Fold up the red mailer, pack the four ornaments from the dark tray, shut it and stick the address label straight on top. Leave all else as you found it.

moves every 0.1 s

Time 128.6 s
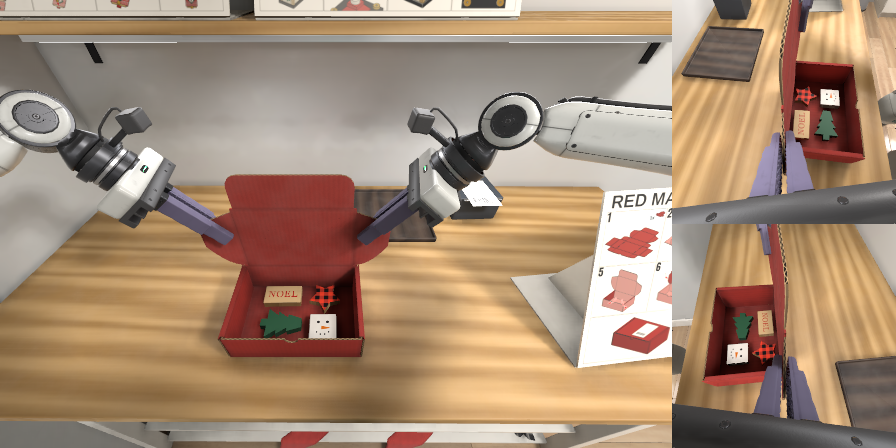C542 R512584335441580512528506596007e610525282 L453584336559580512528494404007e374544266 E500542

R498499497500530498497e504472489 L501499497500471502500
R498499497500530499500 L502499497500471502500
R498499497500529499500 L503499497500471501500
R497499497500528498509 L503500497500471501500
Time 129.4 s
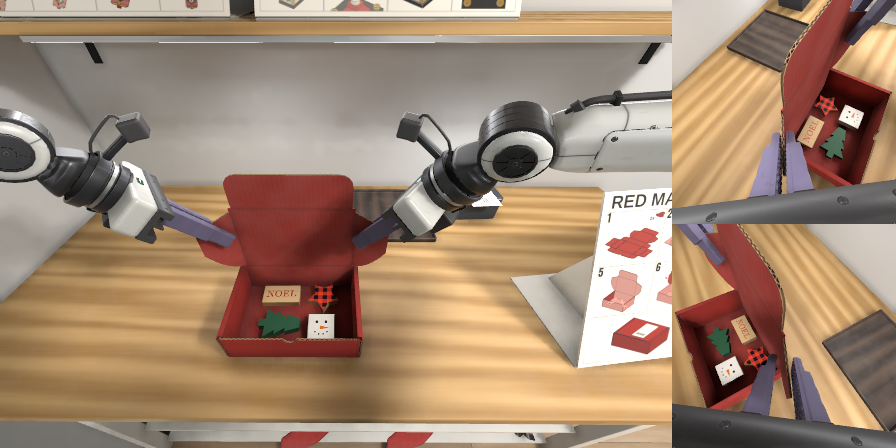C542 R512583334452582532560504580022e609513278 L453584334549581532560495420007e369541258 E500542

R518479499499475503500 L483479499500525499500
R531460497500477503532e520510483 L469459496500522499500
R530464506500478502500 L482448499501521496500
R519485523500479501500 L510449506501521493500e517489532
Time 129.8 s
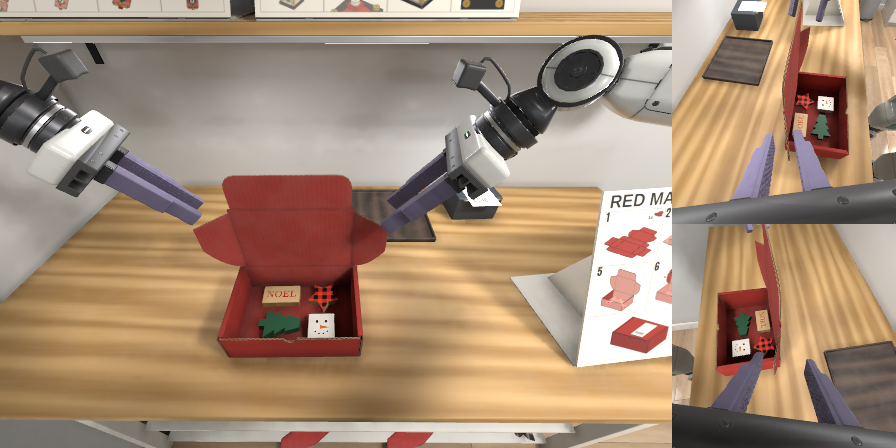C541 R523570337441580511525506597060e616519275 L446566335562578511525494403028e371539263 E500542

R512501536499479501500 L527453514501521492500
R510504538500479501500 L530454515501520491500
R507502525500485501500 L521467508501513494500
L509486502501505498500
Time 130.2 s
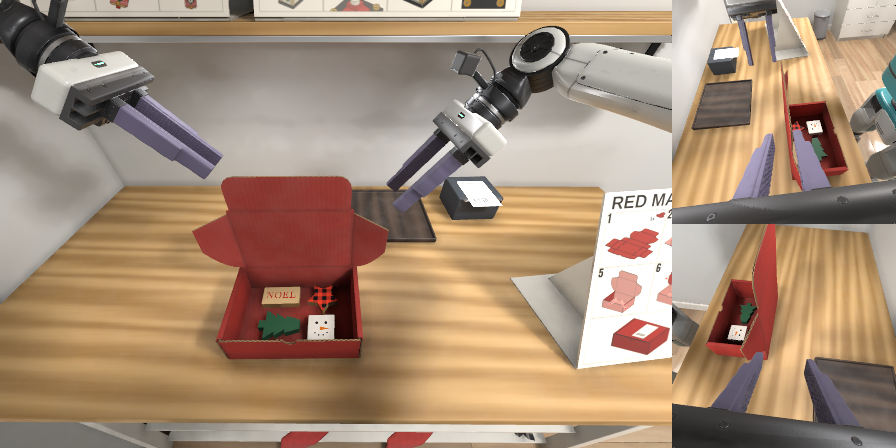C542 R527572349438578494500507600060e604524286 L456550338570571495500494400028e383535278 E500542

R500500501501500500500
hold
hold
L500500501
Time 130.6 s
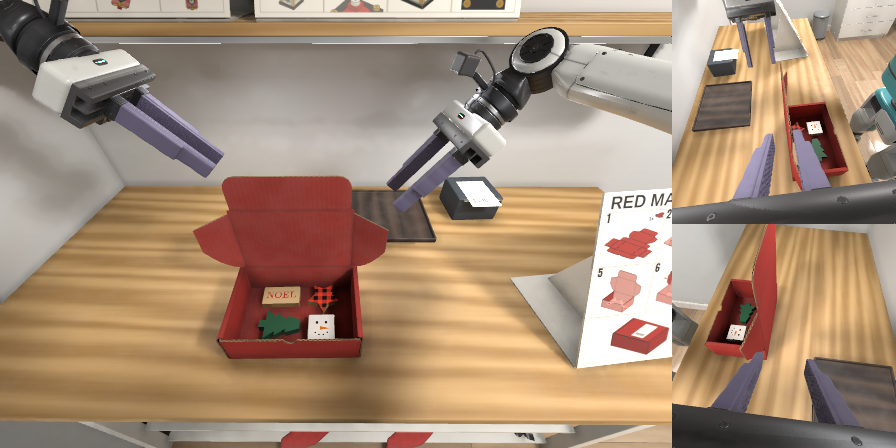C542 R527572349438578495500506600060e604524286 L456550339570571496500494400028e383534278 E500542

L503503500500500500492
L514515497501500500500
L524526495503500500500
L527530494504500500500e495511495
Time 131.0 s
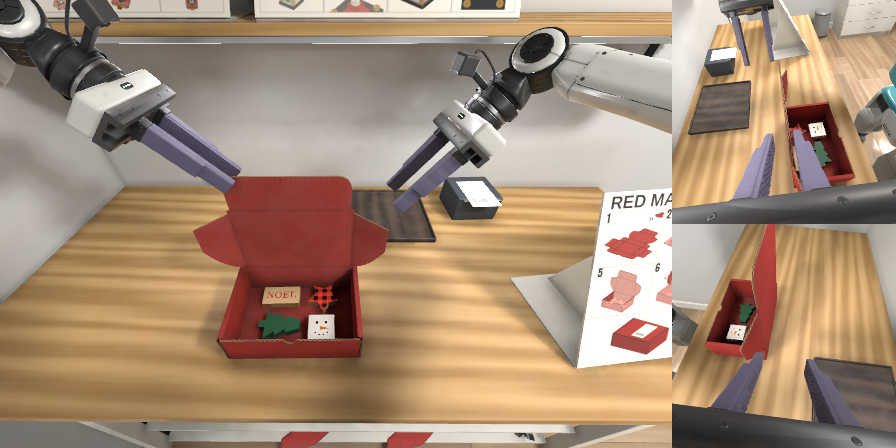C542 R527572349438579495500506600060e604524286 L463557337570571498500497400028e383538278 E500542

L525527495503500499500
L517518497
R498503499 L509509499
R493514497502500502500 L504504500500500500480
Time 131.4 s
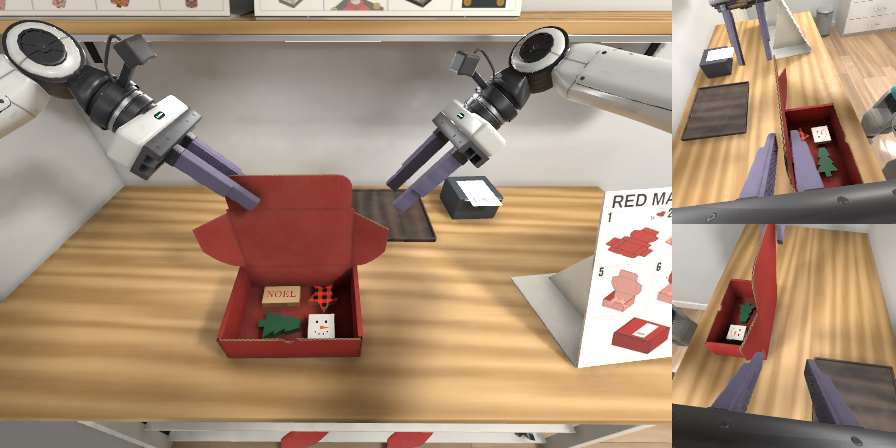C542 R527571349438579495500506600060e604524286 L469563336571570499500499400020e382540277 E500542

R489524495503500504500e509512496
R487528494503500505500e509512495
R486526491503500505500
R487519482502500505500
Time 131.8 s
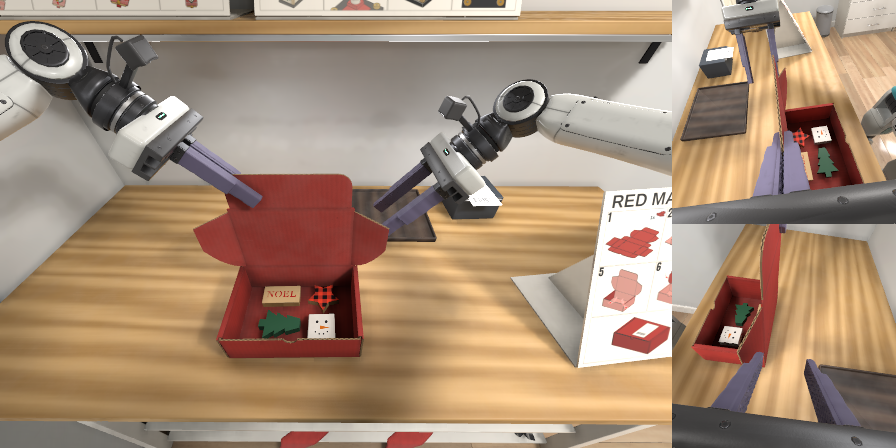C542 R521584345433574499500501600060e608530284 L470564336571570499500499400002e382540277 E500542

R487509476501500506500
R484503474500500506500
R478501477499500507500
R472501484499500508500
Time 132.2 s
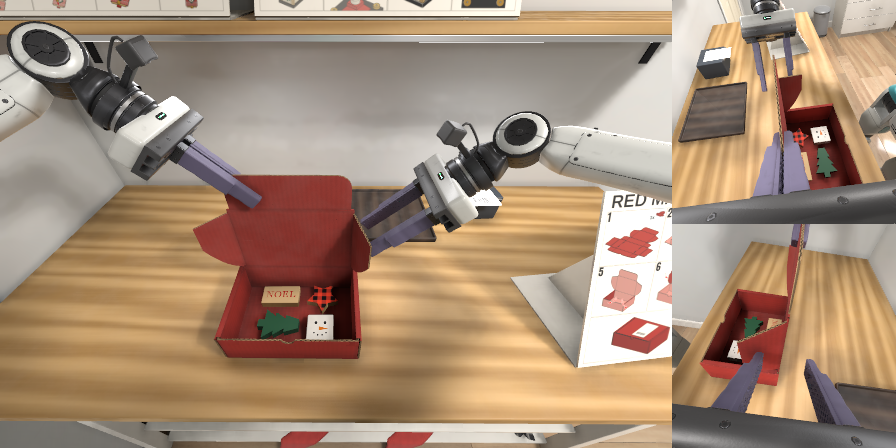C542 R513585335426567500501501600059e613534280 L470564336571571497498498400002e383540278 E500542

R468500490499499509489e495510505
R465500495500499510500e491511508
R465500500500500510476e488513510
R467503502500500510500e487518510
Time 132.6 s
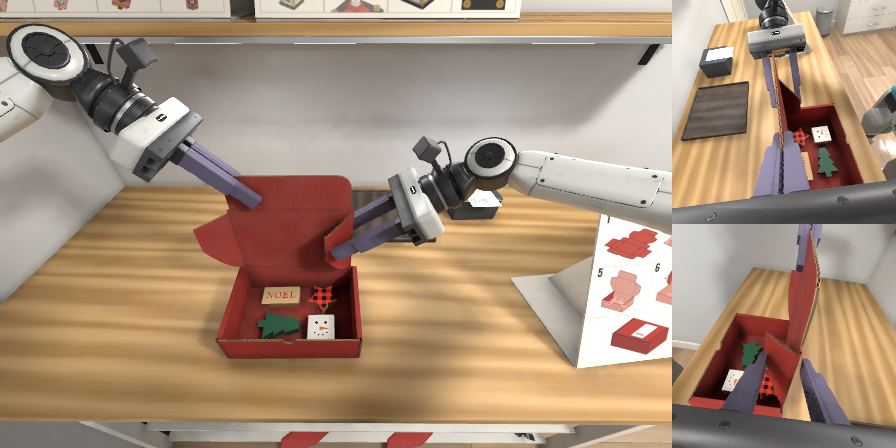C542 R498586333417556499499501600037e610539283 L470564336571571499500499400002e382541277 E500542

R470505503500501509473e486518510
R475506503500501505500e488512508
R481504503e487504509
R490502502
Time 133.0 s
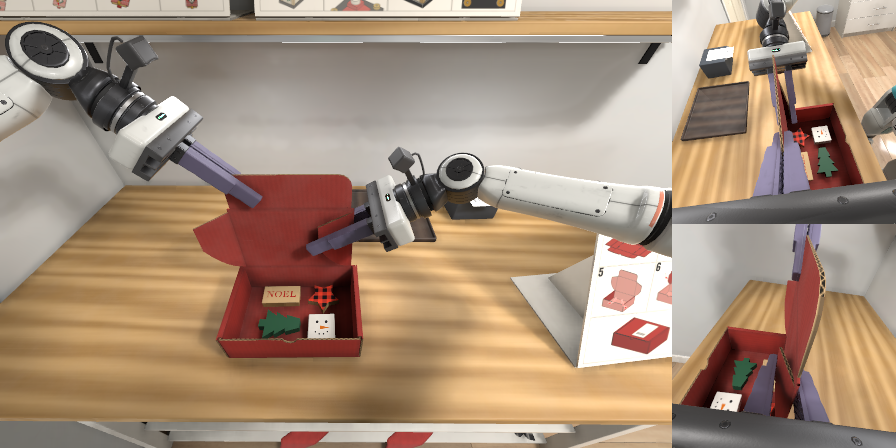C542 R488587334414550499500502600020e604544287 L470564336571571499500499400002e382540277 E500542

R496500502
hold
R500500500500500500497
hold
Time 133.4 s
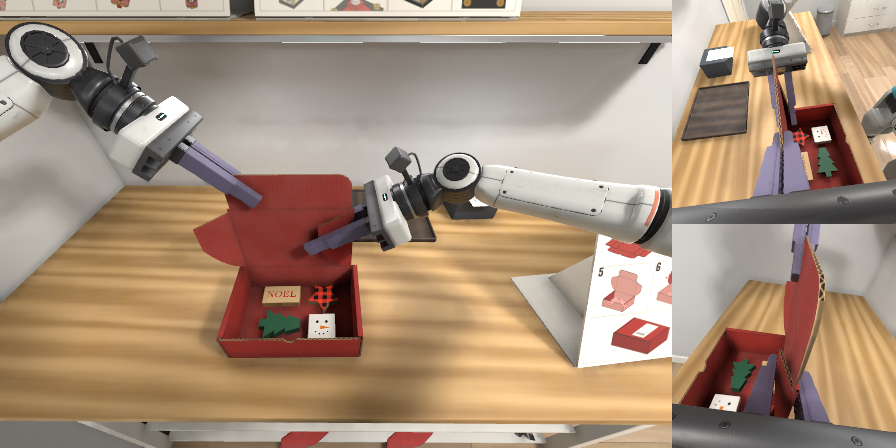C542 R488587335414550499500501600020e603544288 L470564336571571499500499400002e382540277 E500542

R501500500500500500480
hold
hold
R500500500 L500500500500499500510
L500500500500499500506
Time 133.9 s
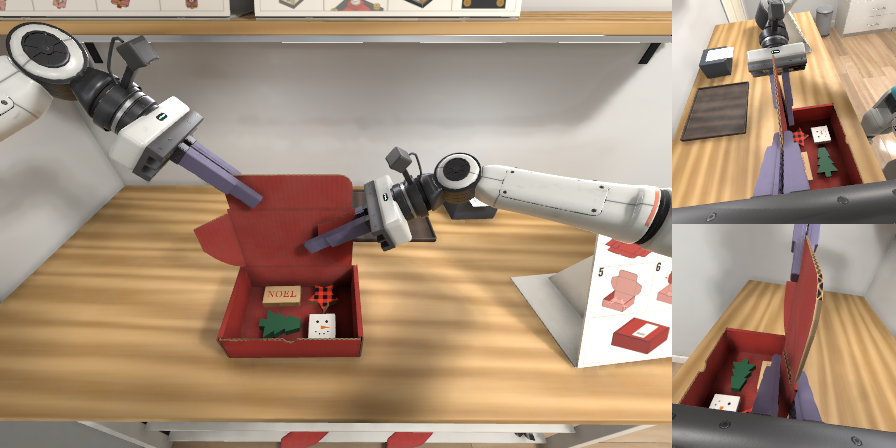C542 R488587335413550499500501600010e603544288 L470564336571571499500499400002e382540277 E500542

hold
hold
hold
hold
hold
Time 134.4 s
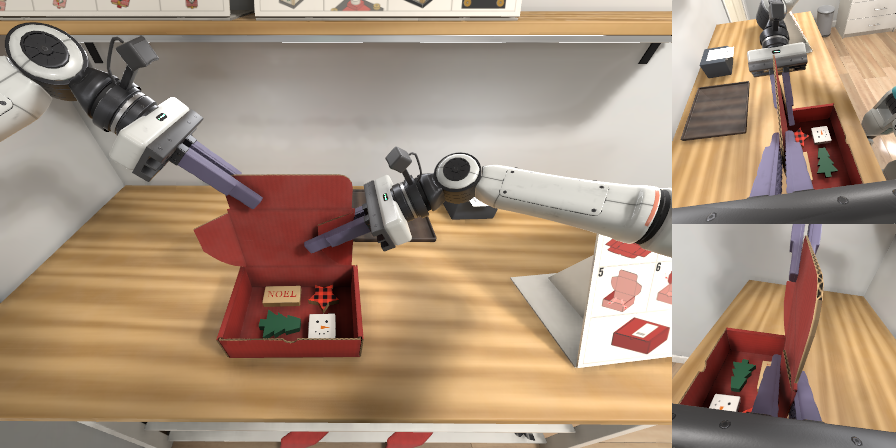C542 R488587335413550499500501600010e603544288 L470564336571570499500499400006e382540277 E500542

hold
L500500499509500501500
L501500498518500501500
L500500496524501500500
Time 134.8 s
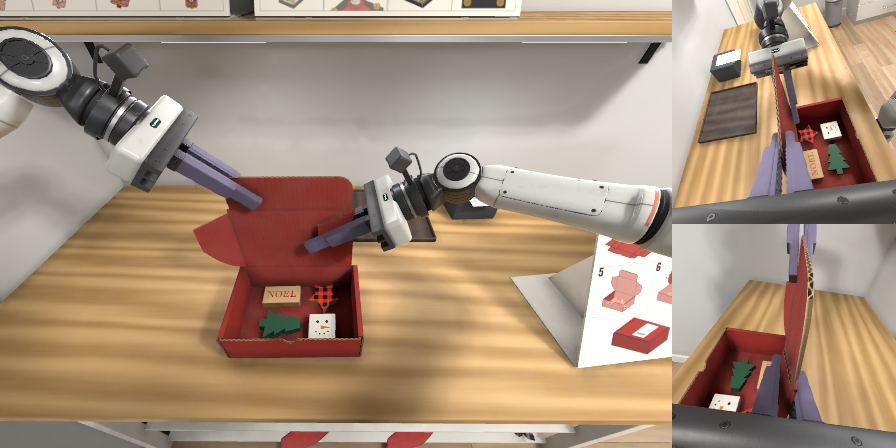C542 R488587335413550499499501600010e603544288 L470564336570571509501512401006e379541273 E500542

L500501496528501500500
L500502496530500500500
L500503496530500500500
L500504496530500500500
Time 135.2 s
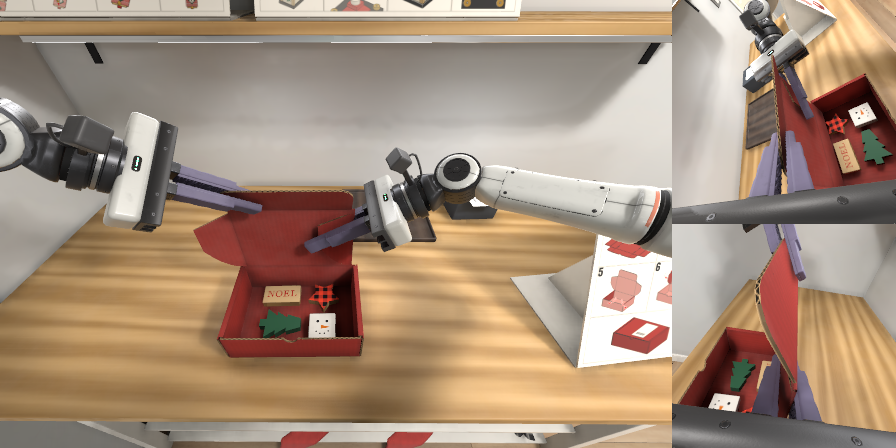C542 R488587335414550499499500600010e604544288 L470564334571560538500553415007e370544259 E500542

L499505497529500501500
L499505498527500501500
L499504498522500500500
L499502500504500500500
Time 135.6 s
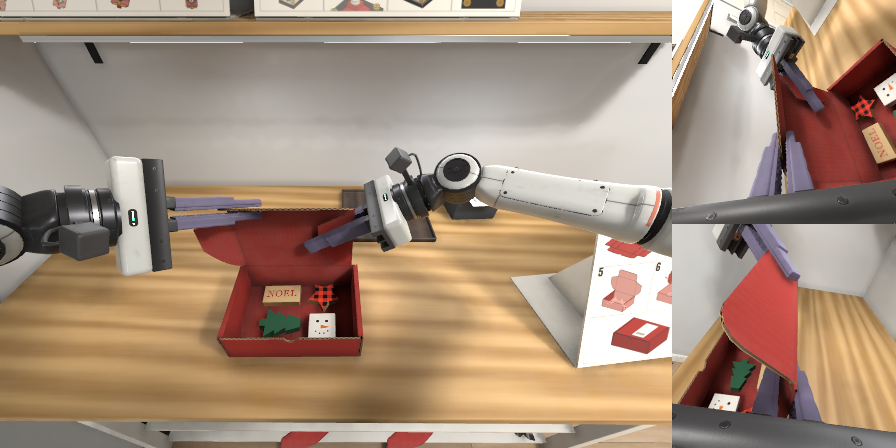C542 R488587335414550500500500600010e604544288 L470565332570540559501582443007e365544245 E500542

L499500502484500500517e504497515
L497497503473500500500
L492492500470500500522
L477477493474500500500
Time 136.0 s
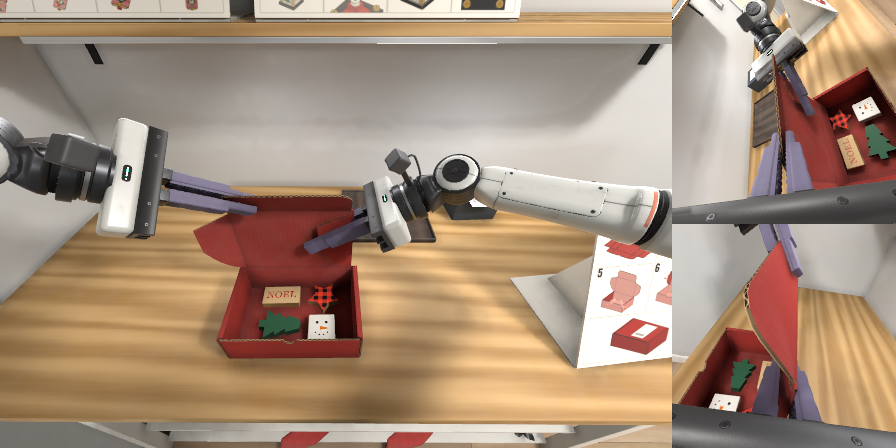C542 R487588334414550499500501600010e603544288 L467563333570560539500555416010e368543254 E500542

L462465490479500500540
L455475502477500499539
L456492519474500499500e514493531
L463506529474501500500e521493540
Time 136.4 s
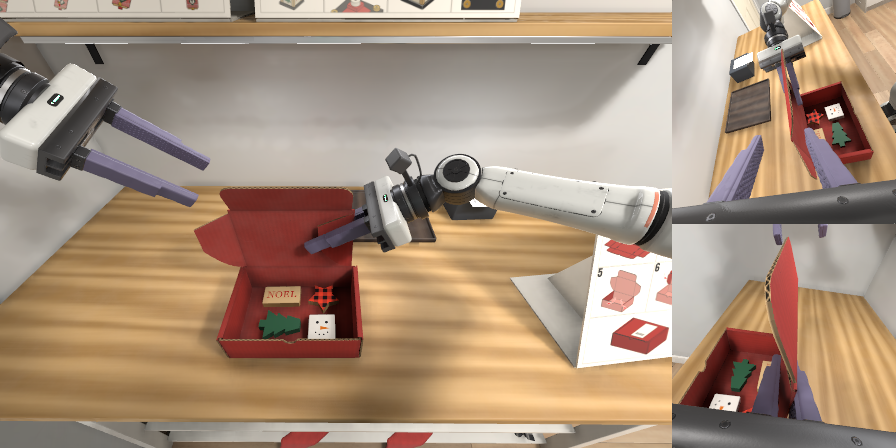C542 R488587335414550499500502600010e604544288 L449554336571569516500522402060e371539261 E500542

L470511530477500500500
L474516528480499502500
L480531521488499507500
L488545514496499511500
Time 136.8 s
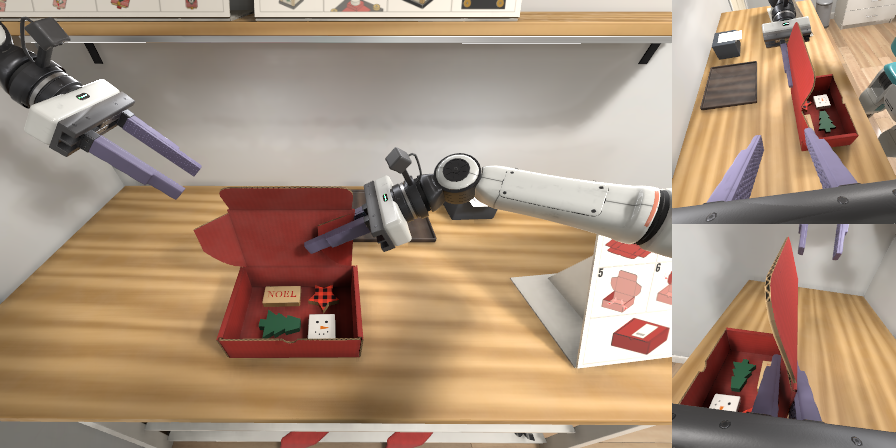C542 R488588335413550499500501600010e603544288 L439561345569572498499499400060e381537276 E500542

L497546506500499508500
L505540501
L509535499501500498500
L511531497501500496500e494513491
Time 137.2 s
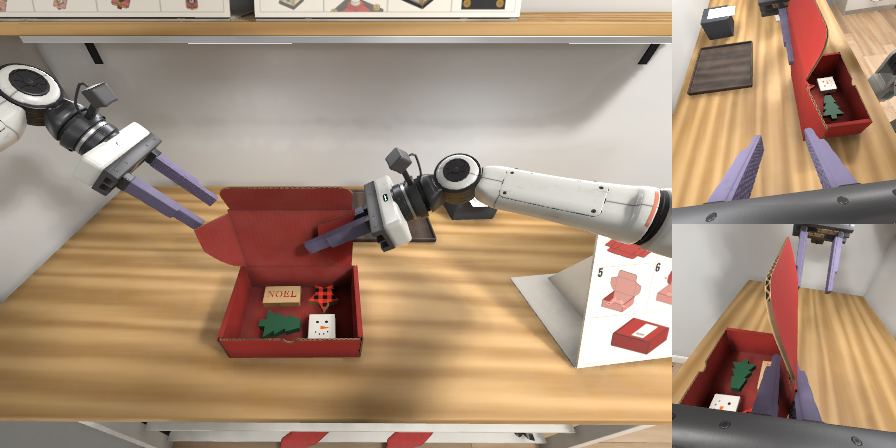C542 R488588335413550499500501600010e603544288 L441581346566575499499499400060e381544276 E500542

L512522487500499495500
L513512477500499495500
L516504474500500494500
L521501476500500493500
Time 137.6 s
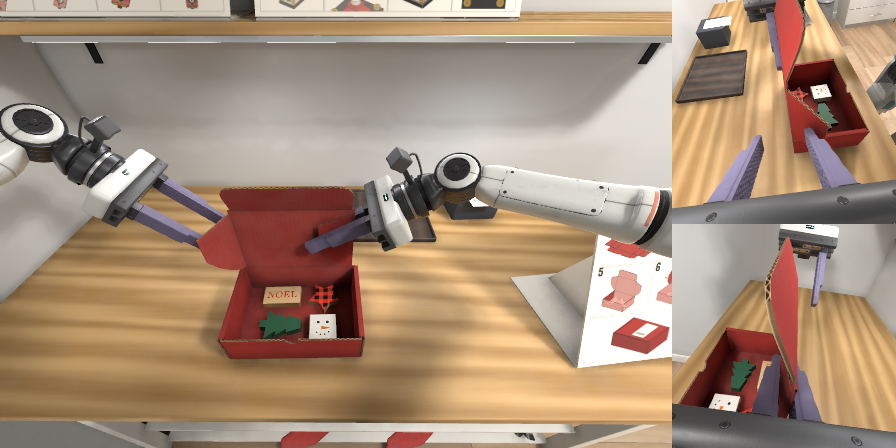C542 R488587334414550498499501600010e603544288 L448585337572570500501499400060e376547268 E500542

L527501483500500492500
L531500490500501491489
L534500496499501490500
L535500500500500490476e506508507
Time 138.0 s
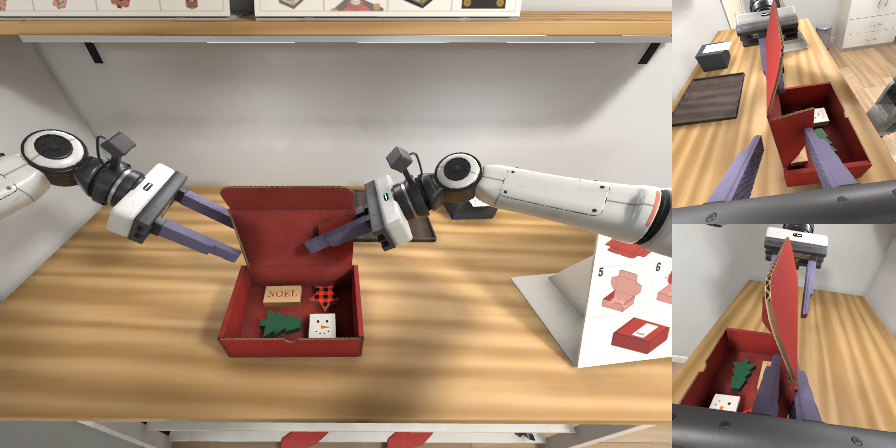C542 R488587335413550499500501600010e604544288 L461585333581559499500498400060e375551266 E500542

L534502502500500490500
L532504503500500490460
L526506504
L519505504500499498484
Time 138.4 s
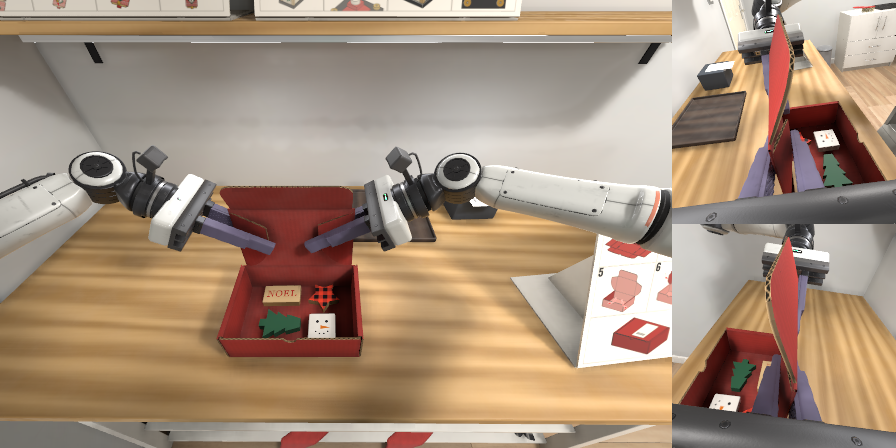C542 R488587335413550499500501600010e604544288 L474587334586550499499498400019e379556269 E500542

L512503502
L505501501501500500481
hold
hold
L500500500500499500500
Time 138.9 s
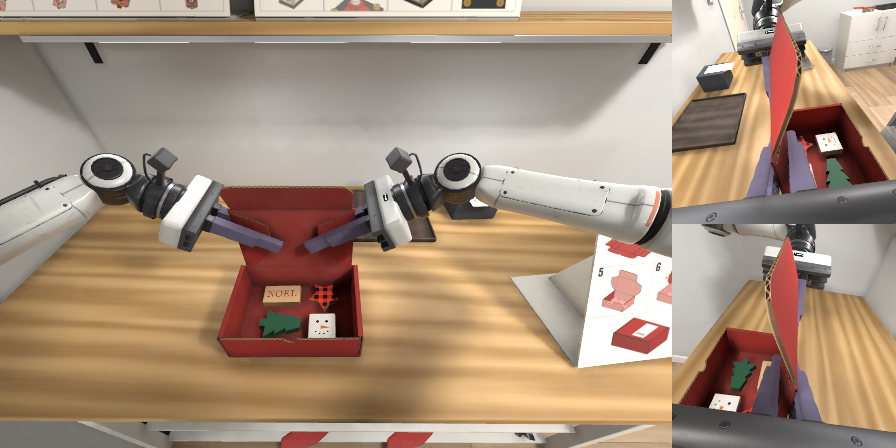C542 R488587335413550499500501600010e604544288 L476587335587550499499499400010e380557270 E500542

R500500500500500500512
hold
L500500501
hold
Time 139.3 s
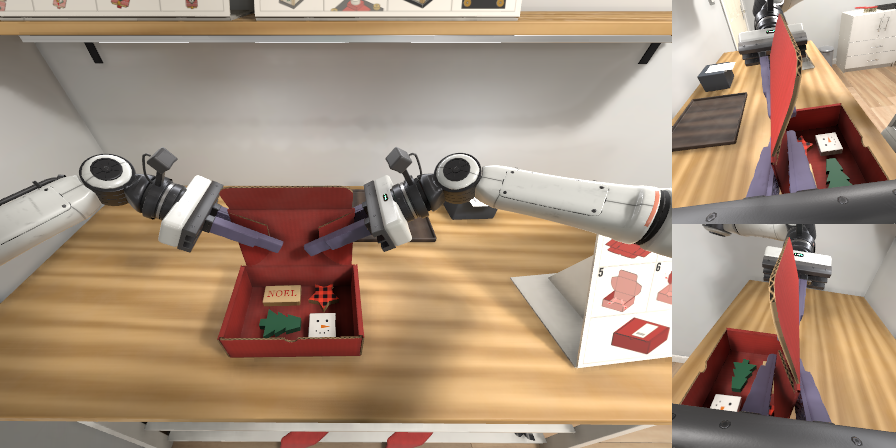C542 R488587335413550499500501600022e603544288 L476587335587550500500499400010e380557270 E500542

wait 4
L501500499
hold
hold
hold
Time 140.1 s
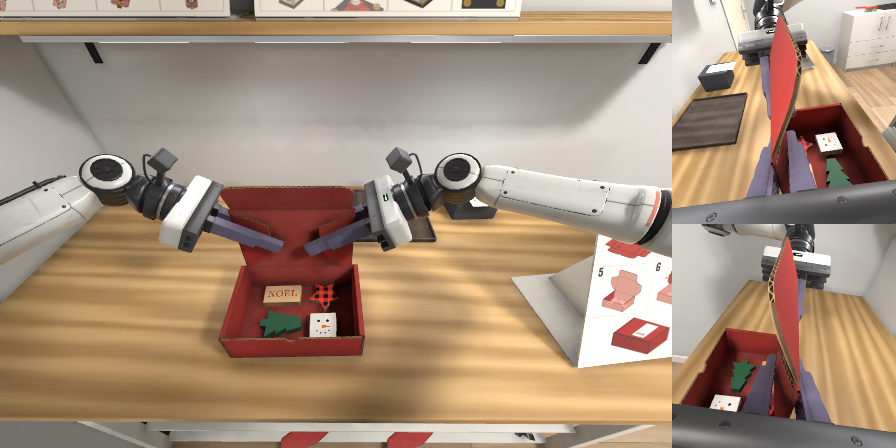C542 R488587335413550499500501600022e604544288 L476587335587550500500499400010e379557270 E500542

R524487500500500498528
R549475500501499495500e527481481
R561468501501499492500e529473477 Le500500500
R558466502500500490534e522472480 L500500499501501500500
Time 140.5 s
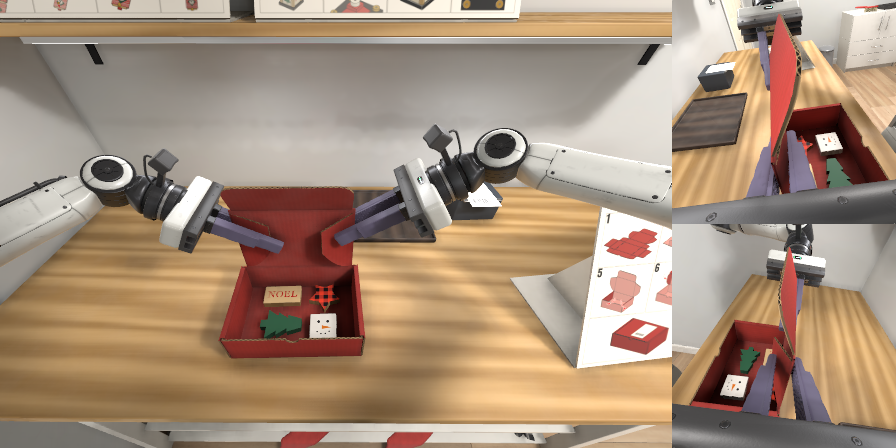C542 R504579335417556500499500600031e612537281 L476588335587550500500499400010e379557270 E500542

R542459510502500486500e505466493 L499501496506500500500
R523452517504500483514e489458504 L499501493512500501500
R498455511507501480500 L499502491515500501500
R477465500510501478500 L499502491515501501500
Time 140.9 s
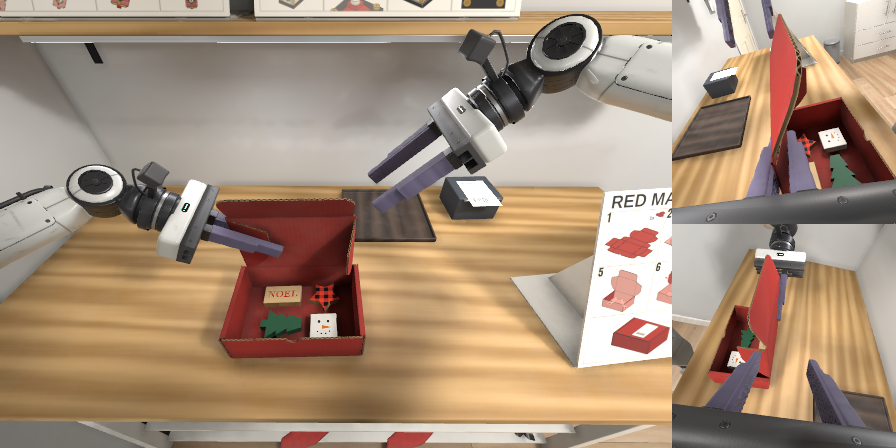C542 R516562340429571503500496600066e610521281 L476588332587550506501511401010e376557265 E500542

R461480485512502479500 L500503492515501501500
R452494473512503482500e464455504 L500504492515501501500
R449502467512503487500e462458501 L500504492515500501500
R453505468512502490500e461463499 L500504492514500501500
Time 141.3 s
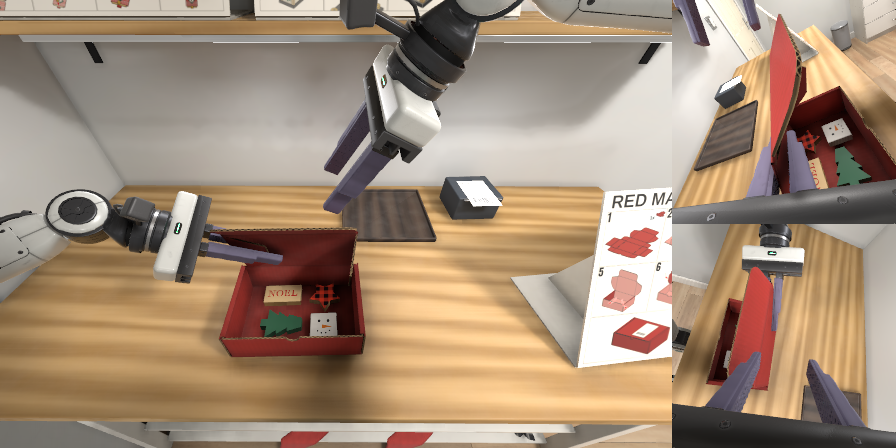C542 R496555330455587521500476597066e594501283 L476589329586547519501536407010e371557257 E500542

R472504480508501495500e475478499 L500503495509501501500
R491501493
hold
hold
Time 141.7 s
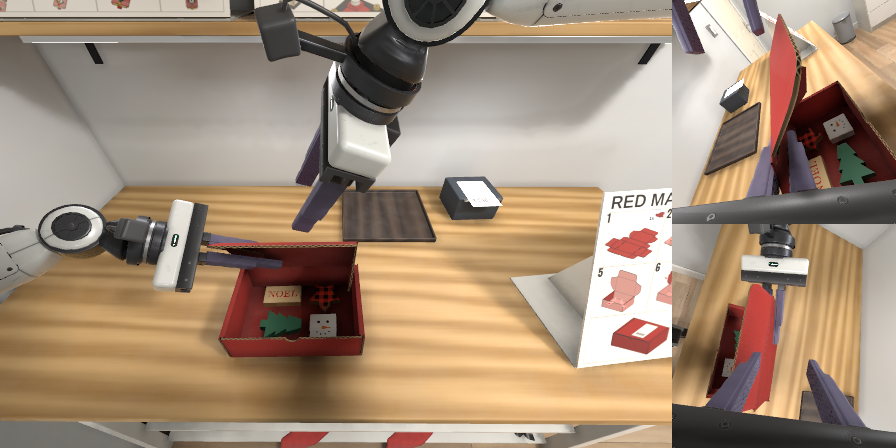C542 R488557325459587528499469595066e587495283 L476590327587545521500543410010e370557254 E500542

R500507492
R501515484
R502519485
R502522488
